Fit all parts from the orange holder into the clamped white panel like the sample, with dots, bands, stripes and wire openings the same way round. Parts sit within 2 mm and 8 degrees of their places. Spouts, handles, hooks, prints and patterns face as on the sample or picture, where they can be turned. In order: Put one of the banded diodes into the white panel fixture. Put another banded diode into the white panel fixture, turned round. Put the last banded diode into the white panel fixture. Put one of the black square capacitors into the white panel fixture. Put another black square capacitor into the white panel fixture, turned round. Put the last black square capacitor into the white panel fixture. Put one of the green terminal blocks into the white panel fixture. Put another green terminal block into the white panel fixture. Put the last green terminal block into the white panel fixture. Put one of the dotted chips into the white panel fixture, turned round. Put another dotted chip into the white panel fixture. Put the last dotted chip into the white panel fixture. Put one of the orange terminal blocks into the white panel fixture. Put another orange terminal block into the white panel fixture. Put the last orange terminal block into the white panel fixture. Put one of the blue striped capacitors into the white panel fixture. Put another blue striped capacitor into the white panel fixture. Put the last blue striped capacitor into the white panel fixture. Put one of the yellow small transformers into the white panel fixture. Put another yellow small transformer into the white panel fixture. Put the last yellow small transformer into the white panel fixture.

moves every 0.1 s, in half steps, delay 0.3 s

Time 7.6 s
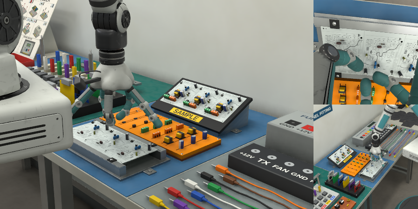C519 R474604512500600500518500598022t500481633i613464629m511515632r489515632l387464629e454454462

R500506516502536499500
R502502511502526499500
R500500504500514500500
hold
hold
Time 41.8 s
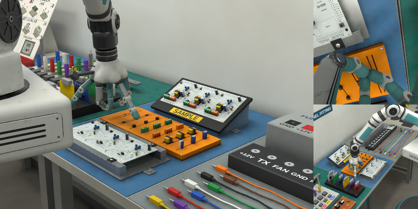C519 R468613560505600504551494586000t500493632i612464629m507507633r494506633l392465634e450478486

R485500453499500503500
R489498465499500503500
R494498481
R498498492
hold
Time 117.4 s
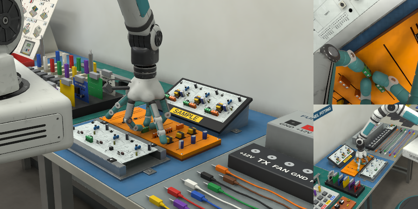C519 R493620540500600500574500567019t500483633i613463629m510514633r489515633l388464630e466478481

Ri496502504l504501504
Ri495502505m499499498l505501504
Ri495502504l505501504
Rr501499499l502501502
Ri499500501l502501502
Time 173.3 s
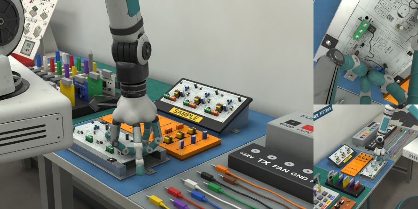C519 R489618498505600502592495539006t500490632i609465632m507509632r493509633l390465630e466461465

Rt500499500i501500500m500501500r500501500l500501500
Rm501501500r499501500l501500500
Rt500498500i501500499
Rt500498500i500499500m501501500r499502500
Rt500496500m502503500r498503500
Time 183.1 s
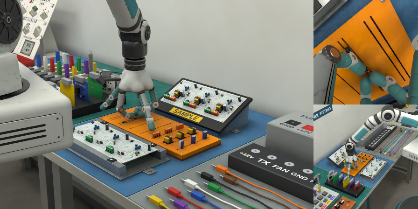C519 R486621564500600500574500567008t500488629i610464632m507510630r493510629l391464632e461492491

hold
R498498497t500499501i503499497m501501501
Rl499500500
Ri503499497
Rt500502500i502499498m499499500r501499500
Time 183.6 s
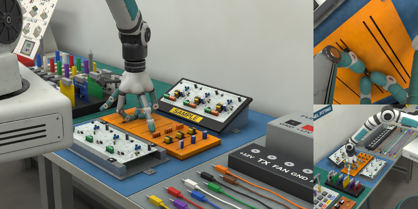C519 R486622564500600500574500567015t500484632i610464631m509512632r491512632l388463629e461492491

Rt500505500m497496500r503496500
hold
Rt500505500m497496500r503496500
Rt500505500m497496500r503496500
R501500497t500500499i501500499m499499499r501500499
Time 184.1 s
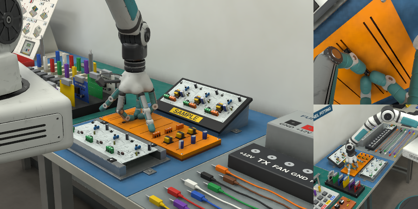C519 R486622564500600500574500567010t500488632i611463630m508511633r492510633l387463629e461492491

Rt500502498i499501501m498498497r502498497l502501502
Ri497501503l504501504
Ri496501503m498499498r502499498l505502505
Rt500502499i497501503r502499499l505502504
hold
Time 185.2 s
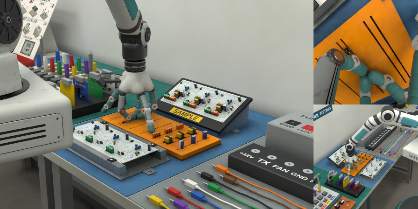C519 R486622564500600500574500567006t500490632i604466637m507509632r493508632l394466635e461492491

Ri501500499l498499498
Ri501500499l497499498
hold
Ri501500499m499499499r501499499l497499498
hold
hold
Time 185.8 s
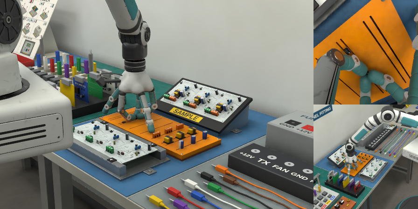C519 R486622564500600500574500567006t500490632i602467638m507509632r493509632l392465634e461493491

Rl499500499
hold
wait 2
R499500498500512500500i508497493l495498495
R499500498500526500500
R501500497500536500500
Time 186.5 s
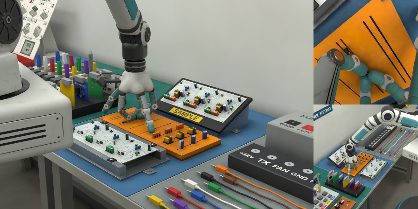C519 R486622564500600500574500567006t500490632i603467637m507509632r493509632l392465633e461492491

R501500497501544502500
R501500497501546502500l497499497
R498500497500544500500i501500499
R498500497500528500500
hold
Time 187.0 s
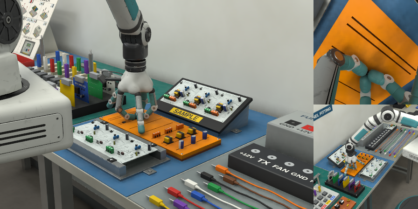C519 R486622564500600500591500542006t500490632i611464630m508508632r493509632l390464632e461493491

R501498497500498500500
R501494497500492500500
R498494497500484500500
R498494497500480500500
R499492498
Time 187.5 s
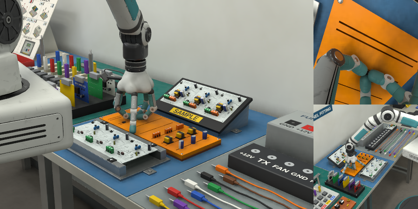C519 R486622564500600500596500528006t500490632i612464629m508509632r493509632l390464631e461493491

R499490498502496499500r501499499
R494486494
R489480488500498500500
R482474485
R475470480500498500500
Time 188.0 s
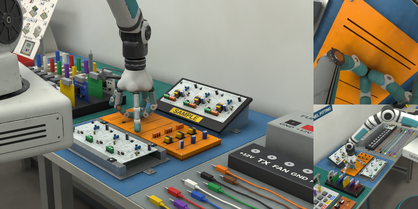C519 R485620564500600500592500538006t500490632i612464629m507509632r493509632l390464631e460491490

R465466472500496500500
R452470461500494500500
R439482454500494500500
R434492450498494501500
R441496453498492501500
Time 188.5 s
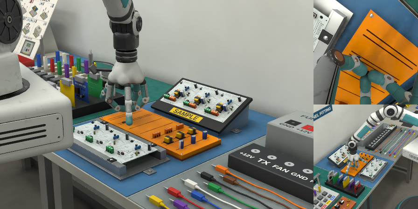C519 R477613558500600501591500541006t500490632i612464629m507509632r493509632l390464631e456480486

R452498461500494500500
R462498469500496500500
R473498476
R486498487500498500500
hold
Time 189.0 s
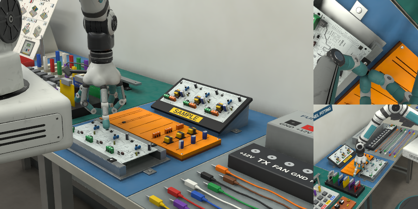C519 R463612547500600500589500546006t500490632i612464629m507509632r493509632l390464631e450472482

R499498498
hold
R500498496
R499498482502500499500
R499498466504500495500
R498498448505498493500
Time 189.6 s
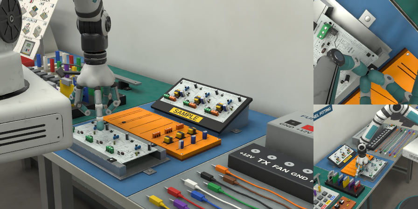C519 R461612545500600500588500547006t500490632i612464629m507509632r493509632l390464631e448471481

R497500439506498490500
R500506447504500491500
R498514460503500494500
R499516475
R500512488
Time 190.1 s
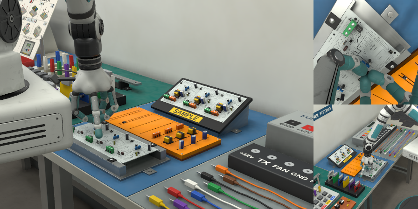C519 R461613533507600504588492548006t500490632i612464629m507509632r493509632l390464631e446464476

R500508496
R500508496
hold
hold
hold
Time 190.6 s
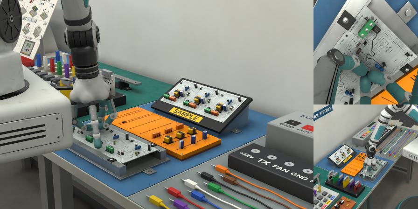C519 R460616530508600505587491548006t500490632i612464629m507509632r493509632l390464631e446465477

hold
R499498498
hold
hold
R499502498
R499508498
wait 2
R499496498
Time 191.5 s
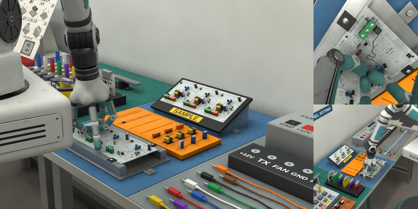C519 R460617530508600505587491548006t500490632i612464629m507509632r493509632l390464631e446466478

R499490498
R500484504
R500480512
R499478522498500504500
R500478532497500506500
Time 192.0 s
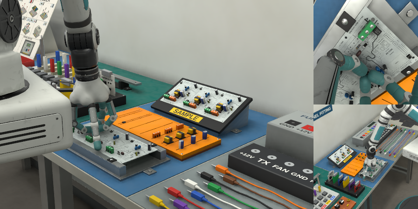C519 R460617530508600505587491548006t500491632i612464629m507509632r493509632l390464631e446466478

R502484543495502507500
R502490547495502507500
R502496543498500508500
R500498532499500505500
R500498516499502503500
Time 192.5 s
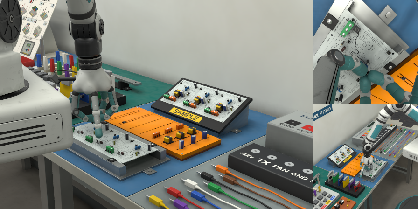C519 R460612538504600502588495548006t500491632i612464629m507509632r493509632l389464631e446467478

hold
hold
R505496501500498500500
R513498506500496500500
R519498512500496500500
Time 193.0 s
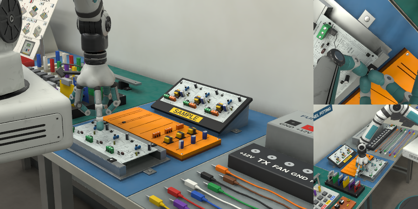C519 R461612546500600500588500547006t500491632i612464629m507509632r493509632l389464631e448471481

R525498516500494500500
R537498527500490500500
R550498536500488500500
R563498545502484499500
R568500551502482499500
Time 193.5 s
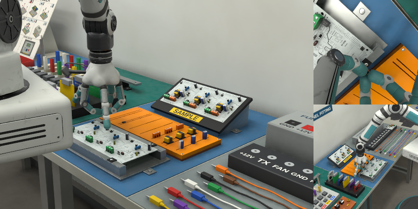C519 R465612548500600500587500550006t500491632i612464629m507509632r493509632l389464631e450473482

R566508547500484500500
R558518541500486500500
R539522528502490499500
R523522517502494499500
R511518507
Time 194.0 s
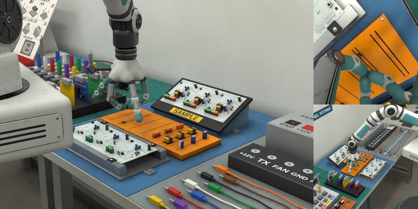C519 R483614562499600499578501563006t500491632i612464629m507509632r493509632l389464631e459487489

R504514502
R500508500
R498508497
hold
R501500497
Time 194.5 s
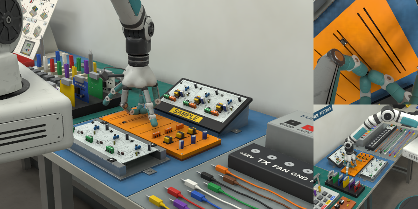C519 R488619566500600500575500566006t500491632i612464629m507509632r493509632l389464631e461493491

hold
hold
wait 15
R499502498
R499506498
hold
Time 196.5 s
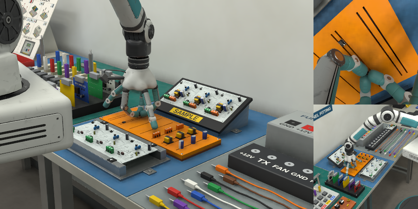C519 R488620566500600500575500566006t500491632i612464629m507509632r493509632l389464631e462493491

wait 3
Rl498500498
Rt500501500m500499500r501500500l499500499
Rt500499500m500501500r500501500l499500500
Rr499501500
Rt500498500m501501500r499501500l499499499
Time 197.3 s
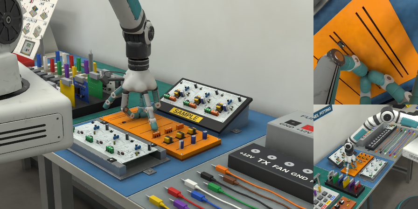C519 R488622566500600500575500566006t500491632i612464629m507509632r493509632l390464631e462494491

Rt500495500m502504500r498503500l498499498
Rt500492500i501500500m504506500r496506500
Rt500492500m504506500l499500499
Rl498499498
Rl497499497
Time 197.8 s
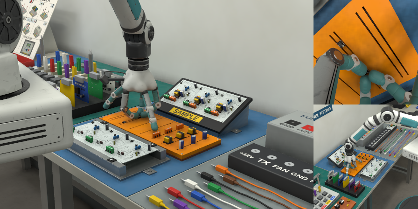C519 R488622566500600500575500566009t500488632i612464629m508510632r492510633l389464631e462494491

Rr500501500
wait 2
R501490497
R500484496
R498478497500498500500
R498476497
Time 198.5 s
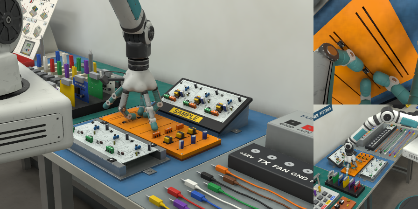C519 R488621566500600500575500566023t500481632i613464629m512516633r488516632l389464631e462494491

R499484498
hold
hold
hold
hold
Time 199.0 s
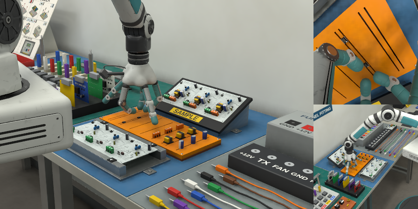C519 R488617566500600500574500567023t500481632i613464629m512516633r488516632l389464631e461491490

R500502496t500503500m498497500r502497500
R501508497t500501499m499499499r501499499
R499510498t500507496i496501503m496495496r504494496l501500500
R499510498t500502501i500499500m499499500r501498500l498499498
R499510498t500503499i499500500m498497499r502497499l498500498
R501508497t500507496i496501503m495494496r505494496l499500499
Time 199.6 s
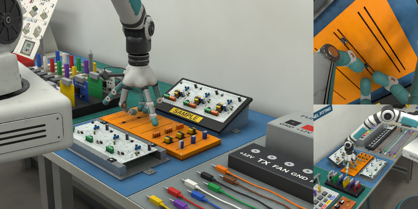C519 R488619566500600500574500567020t500482632i613464629m511514632r490514632l389464631e461492490

R501504497t500499501i501500499m500500501r500501501l497499497
R499502498t500503499i500500501m499498499r501498499l498499498
R499504498t500495504i504499497m502503503r498504503l496499496
R499504498l496499496
hold
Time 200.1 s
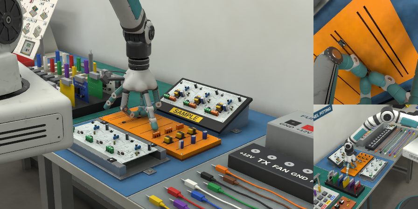C519 R488621566500600500574500567009t500488630i610464631m508510630r493510630l391465633e462494491

Rt500499501r499501501l498499498
hold
Rl498499498
Rt500501500m499499500r501499500l497499497
Rt500505500m497497500r503496500
hold
Rt500505500m497496500r503496500
Rt500505500m497496500r503496500
Rt500500501m497496500r501500500
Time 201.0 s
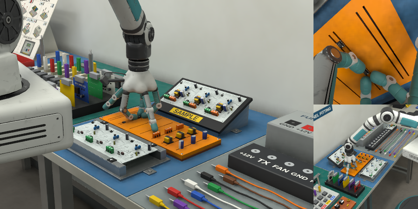C519 R488622566500600500574500567013t500486632i613463629m509512632r492512632l390464632e462495491

Rt500501498i499500501m499499498r501499498
Rt500502497i496501503r502498497l500500499
Rt500504497i495502505m498498497l502500501
Rt500503499i495502504m498498499r502498499l502501502
Ri494502505l501500501
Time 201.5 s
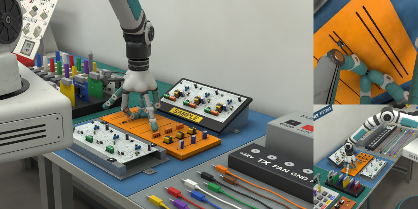C519 R488622566500600500574500567006t500489633i613463629m507508634r493509633l390464632e462495491

hold
Ri495502504l501500501
Rt500503498i496501503m497498498
hold
hold
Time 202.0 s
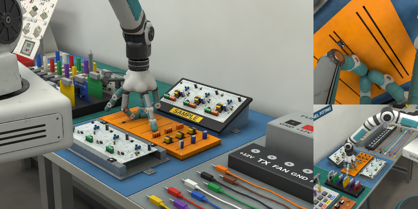C519 R488622566500600500574500567005t500490633i605466636m507508633r493509633l393465635e462495491

Rt500502499i501500499m499499499l497499498
hold
hold
Rr502499499
hold
Ri501499499r501499499
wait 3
R498500497500510500500i507498493l498499498
R498500497500524500500
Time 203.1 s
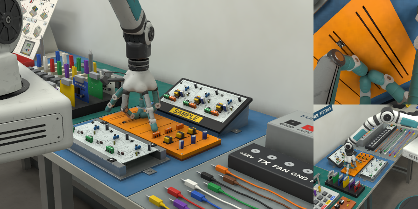C519 R488622566500600500574500567005t500491633i604466636m507509633r493509633l392465634e462495491

R501500497500536500500i507498494
R501500497500544500500
R498500497500548500500
R498500497500546500500
R498500497500528500500
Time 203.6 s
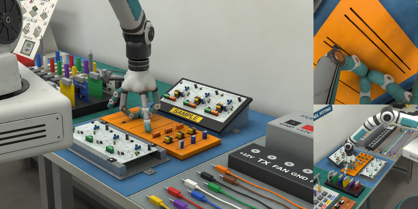C519 R488622566500600500589500546006t500491633i611464630m508509633r493509633l392465634e462495491

hold
R501498497502498499500
R501494497502492499500
R501494497500486500500
R499494498500482500500
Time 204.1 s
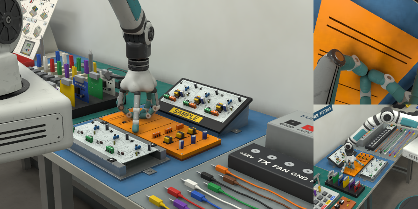C519 R488622566500600500596500527006t500490633i612464629m508509633r493509633l392465634e462495491

R499492498500486500500
R498490497
R493486492
R487480489
R480474481500498500500
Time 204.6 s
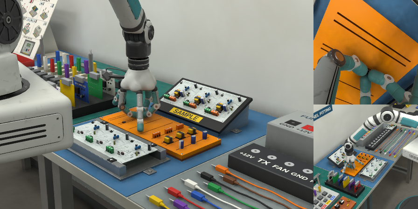C519 R488621566500600500593500538006t500491633i612464629m508509633r493509633l392464634e462494491

R473468476500496500500
R461466467500496500500
R447470456500494500500
R435482447500492500500
R430494446500492500500
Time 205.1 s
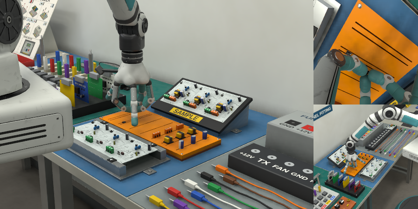C519 R483615562500600500592500540006t500491633i612464629m507509633r493509633l392464634e459487489

R437498451498494501500
R446498457498494501500
R458498467
R472498475500498500500
R486498487
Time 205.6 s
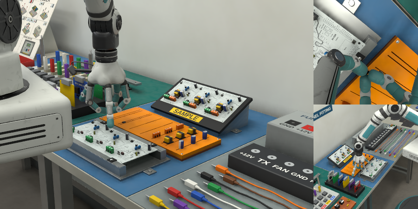C519 R466612549500600500589500545006t500491633i612464630m507509633r493509633l392464634e451474483

hold
hold
R499498491
R499498482502500499500
R498496473502498496500
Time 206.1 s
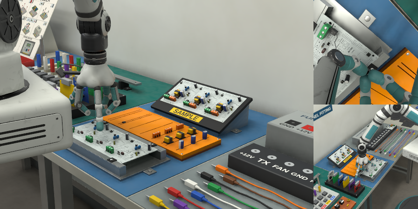C519 R461612545500600500588500547006t500491633i612464630m507509633r493509633l392464634e448471481

R499496466503498494500
R499500454505500493500
R500502447505500493500
R498508453503498494500
R498512464503498494500
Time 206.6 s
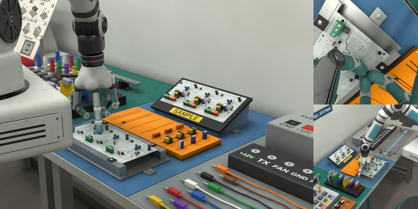C519 R461612538504600503588495547006t500491633i612464629m507509633r493509633l392464634e447466478

R499514478
R498510489
R500510496
R500508496
R501504497
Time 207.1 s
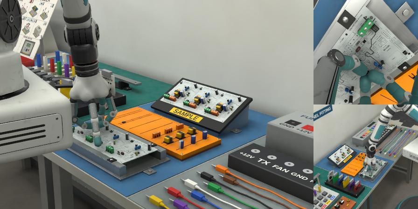C519 R460615530508600505587490548006t500491633i612464630m507509633r493509633l392464634e446464476

hold
hold
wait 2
R499502498
R499508498
hold
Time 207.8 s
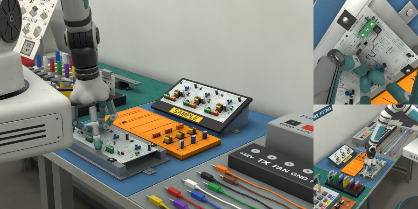C519 R461617530508600505587490548006t500491633i612464630m507509633r493509633l392464634e446466477

hold
Rr501499499l498500499
Rt500501500m500499500l499500499
Rt500499500m500501500r500501500l501500500
Rm501501500r499501500l501500500
Rt500498500l502500502
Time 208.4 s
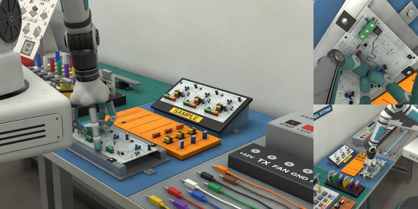C519 R461618530508600505587490548006t500491633i612464630m507509633r492509633l392464633e446466478

Rt500498500m501502500r499502500l500500501
Rt500496500m503504501r498503500
Rt500493500m505507501r496506500l499500500
Rt500492500i501500500m507509501r496506500l497499497
Rm507509501r498504500l497500498
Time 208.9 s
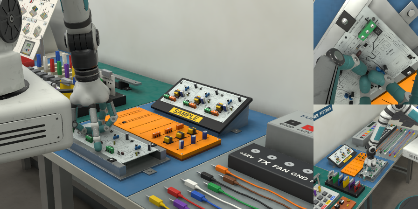C519 R461618530508600505587490548009t500489633i612464630m507510632r491510633l392464633e446466478

R499500498m506508501l496499496
Rl497499497
Rm504504502l497499497
R499494498
R500488500500504500500
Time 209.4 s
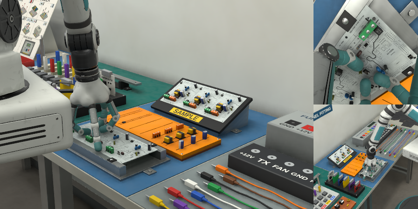C519 R461618530508600505587490548025t500480633i613463629m512518631r488516633l390464632e446466478

R500484500497520506500m499497501
R500482500495532515500
R500482500495524512500m497496500
R501484497m498497500
R500488496
